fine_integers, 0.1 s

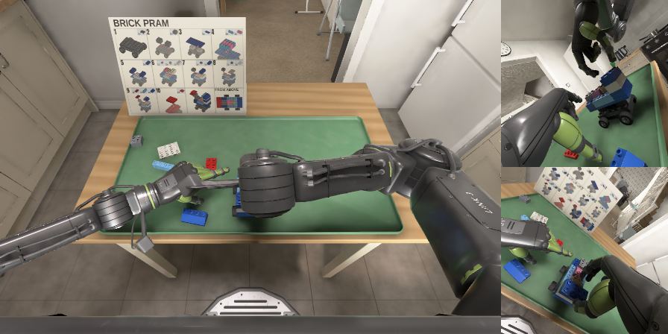R 342 1 147, -1 1 -100, 100 3 -1, 44, tips 15 17 125, 24 77 126, 6 76 125, -10 40 66, -21 39 59. L 399 98 71, 36 -59 -72, -38 61 -70, 71, tips 14 12 123, 15 -106 124, 6 -43 74, -10 -40 66, -21 -39 59. Base. Head 0 55. Camera 94 2 594, 57 0 -82, 0 -100 0
34202,124,14707,-21818,-22404,63,4424,1531,1724,12450,2379,7653,12557,603,7643,12484,-1007,4038,6606,-2130,3944,5939,39880,9842,7130,-7432,26344,-10688,7126,1446,1165,12302,1486,-10595,12355,605,-4325,7447,-981,-4005,6574,-2135,-3923,5945,0,0,0,-2,9613

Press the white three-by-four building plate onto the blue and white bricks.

34251,68,15611,-21720,-22499,67,3295,1531,2574,12450,2379,6753,12557,603,6893,12584,-1012,4060,6584,-2098,3948,5954,40070,10031,8117,-7372,26389,-10644,5963,1496,-35,12402,1486,-9745,12505,607,-4324,7435,-982,-4005,6575,-2101,-3927,5926,3,10,1,23,9601
